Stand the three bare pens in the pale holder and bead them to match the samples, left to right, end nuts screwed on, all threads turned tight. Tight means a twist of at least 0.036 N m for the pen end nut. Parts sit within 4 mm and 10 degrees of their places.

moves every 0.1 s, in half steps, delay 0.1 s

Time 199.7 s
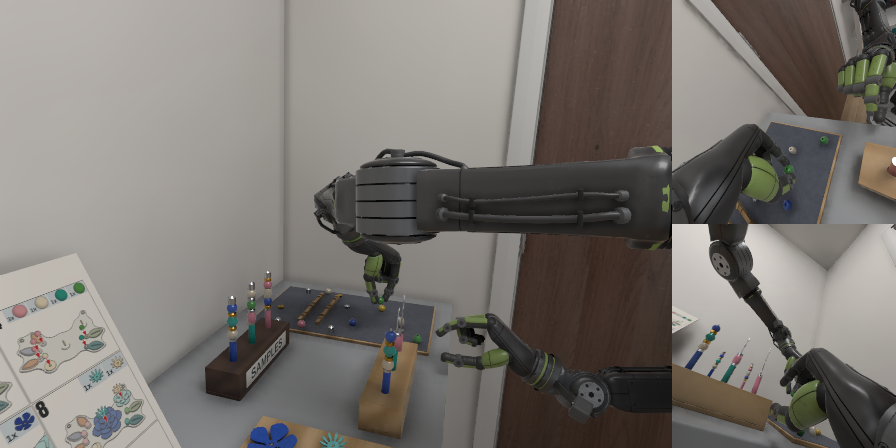C513 R549586410406526520479405523015t515526625i515568625m507543574r490540566l478539560e675588390 L523576440499600500416500445002t515466624i516440625m507456567r490459560l479459554e517516358

L505424425499530498500e479468451
L505426422499530498500e481468450
L507430421499530498500e486470446
L506436419500530500500
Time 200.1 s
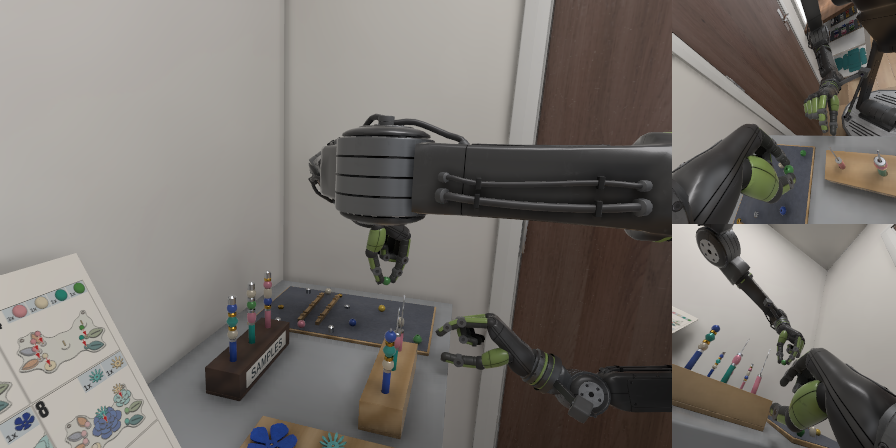C513 R549586410406526520479405523015t515526625i515568625m507543574r490540566l478539560e674587391 L523560424500600501406500465002t515466624i516440625m507456567r490459560l479459554e511509346

L506466409497530500500
L507496404497528500500
L506510419499524498500
L505510442499518498500
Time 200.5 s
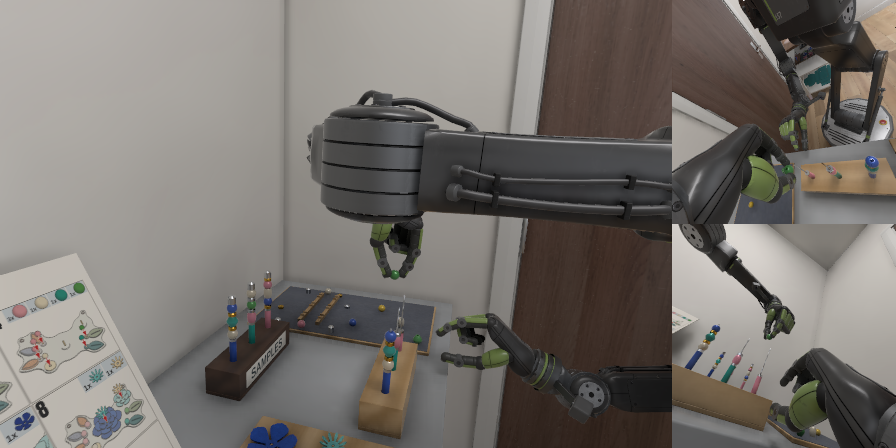C513 R549586410406526520479405523015t515526625i515568625m507543574r490540566l478539560e674587391 L524553404500600501401500486002t515466624i516440625m507456567r490459560l479459554e509506332

L505506469
hold
hold
hold
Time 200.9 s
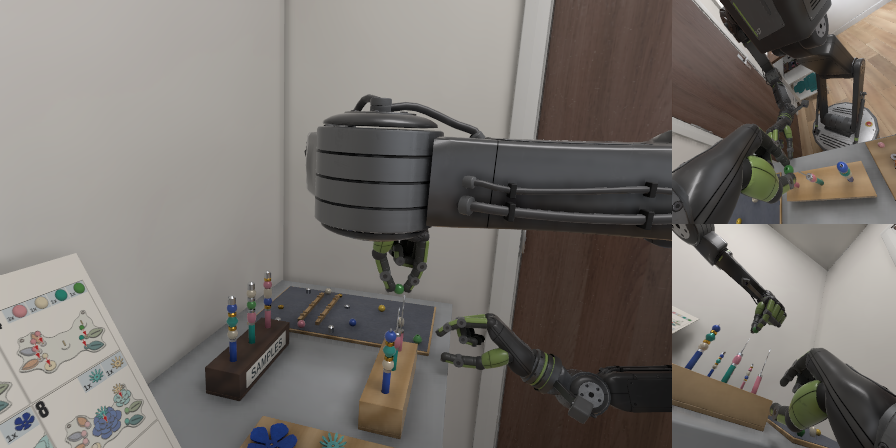C513 R549586410406526520479405523015t515526625i515568625m507543574r490540566l478539560e674587391 L524555397500600500400500494002t515466624i516440625m507456567r490459560l479459554e508507326

hold
hold
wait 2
L505510496
L505522494
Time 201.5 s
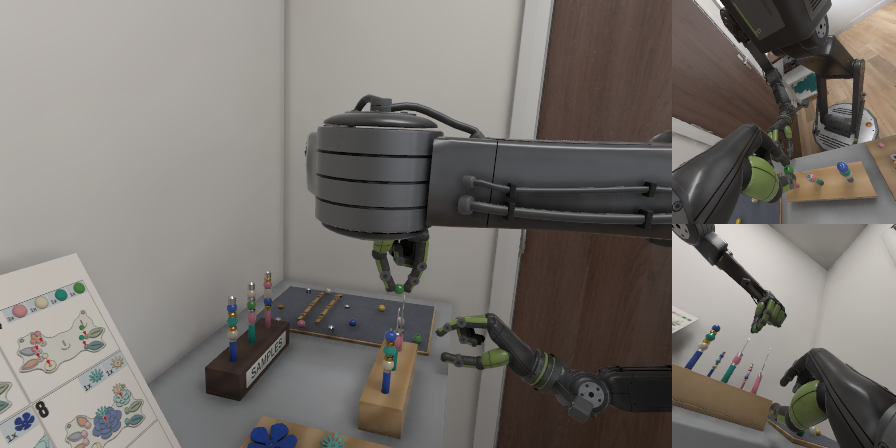C513 R549586410406526520479405523015t515526625i515568625m507543574r490540566l478539560e674587391 L524555397500600500400500494002t515466624i516440625m507456567r490459560l479459554e508507327

L505522494
L503514498
L502510499
L503508498e498498501
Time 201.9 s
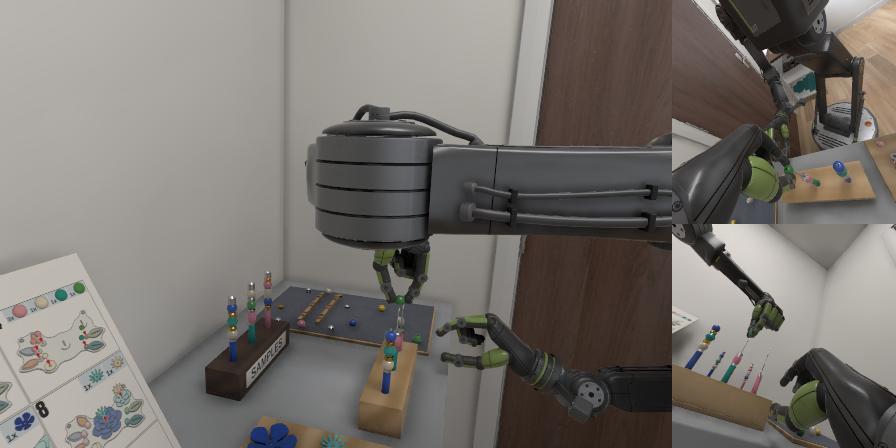C513 R549586410406526520479405523015t515526625i515568625m507543574r490540566l478539560e674587391 L525559396500600500400500494002t515466624i516440625m507456567r490459560l479459554e508509326

L504504499e498496501
hold
hold
hold
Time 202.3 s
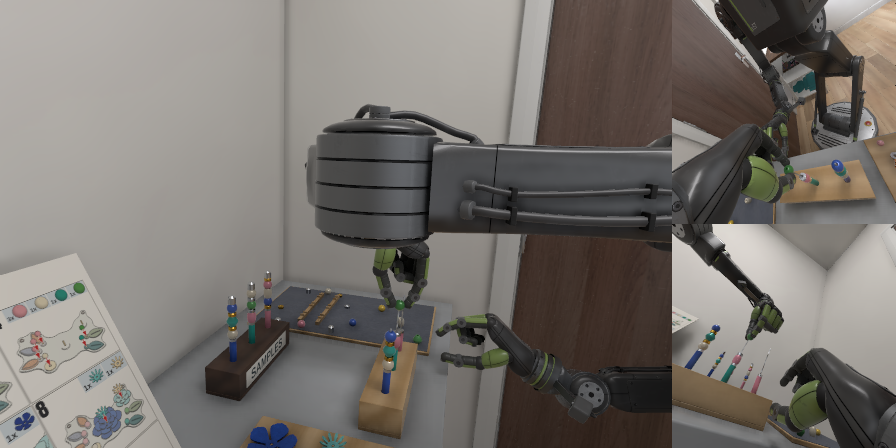C513 R549586410406526520479405523015t515526625i515568625m507543574r490540566l478539560e675588391 L525561396500600500400500494002t515466624i516440625m507456567r490459560l479459554e508509326

L502506499
L502514499
L502516499
L502514499
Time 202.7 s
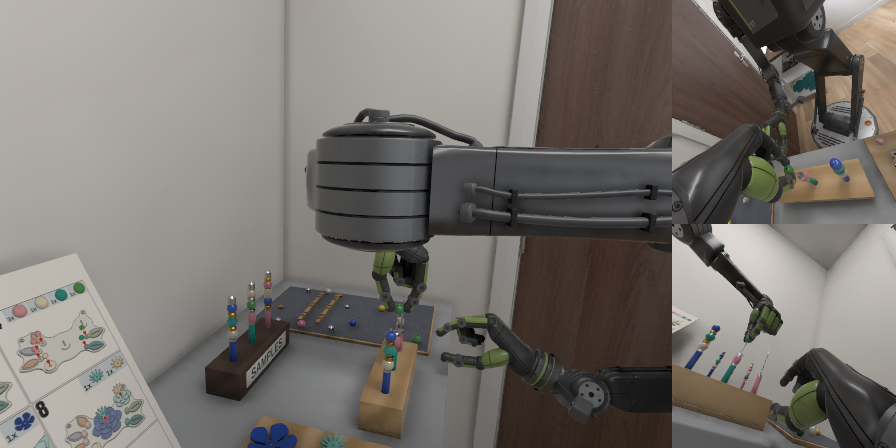C513 R549586410406526520479405523015t515526625i515568625m507543574r490540566l478539560e675588391 L525563396500600500400500494002t515466624i516440625m507456567r490459560l479459554e508509326

L504508499
L504504499
hold
hold
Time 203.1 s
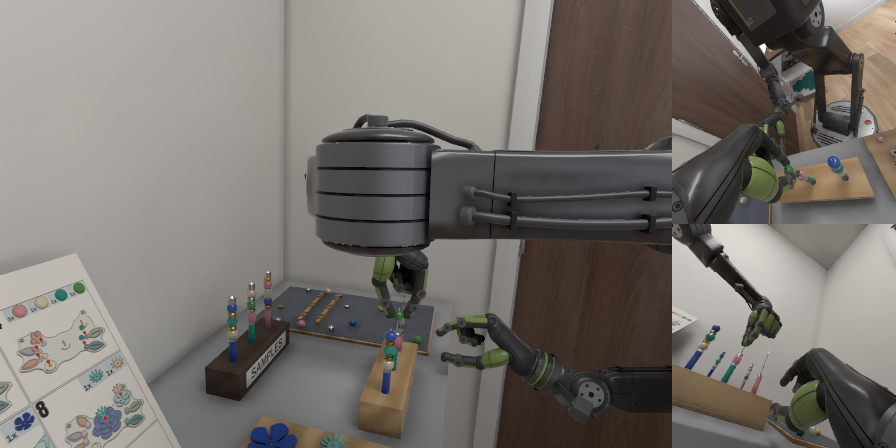C513 R549586410406526520479405523015t515526625i515568625m507543574r490540566l478539560e675588391 L525565396500600500400500494003t515466624i516441625m507456567r490459560l479459554e508510326

hold
Lt501496499i501504499
Lt500499500i500501500
Lt500501500i500499500
Lt500503500i500497500
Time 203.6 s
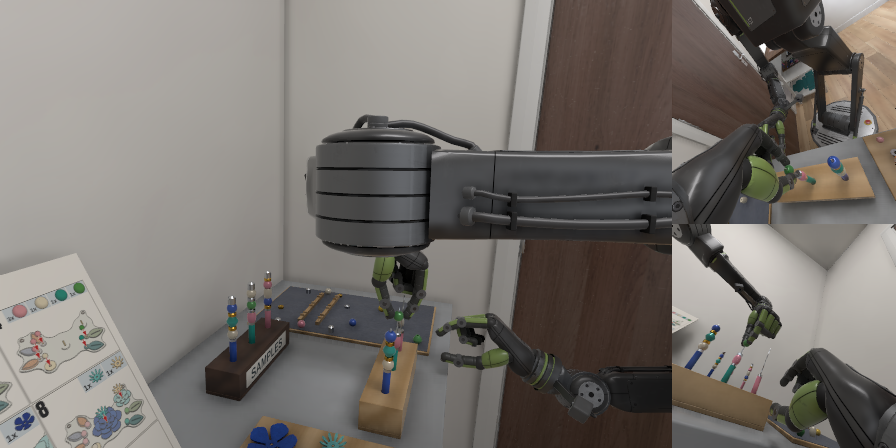C513 R549586410406526520479405523015t515526625i515568625m507543574r490540566l478539560e675588391 L525565396500600500400500494004t516466624i516440626m507456567r490459560l479459554e508510326

Lt500505500i500494500
Lt500506500i499494500m500500502r500500502l500501502
Lr500500503l500502503
Lr500500504
